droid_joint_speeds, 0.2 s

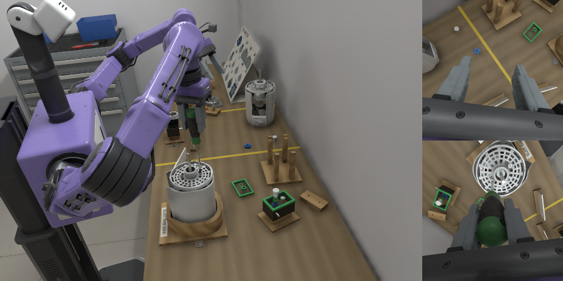R joints 143 47 76 106 84 132 140, 386 -173 342, 0 1 -100, -78 62 1, 33. L joints 114 58 94 97 85 93 -39, 548 193 315, 34 -47 -82, -81 -58 -1, 58. Torso joints 641. Base. Camera 268 -883 763, 18 82 -55, 96 -27 -9

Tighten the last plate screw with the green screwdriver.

[0.07, -0.05, -0.10, -0.02, 0.05, -0.02, -2.22, 1.00, 0.00, 0.00, 0.00, 0.00, 0.00, 0.00, 0.00, 0.38, 0.000, 0.000, 0.000, 0.00]
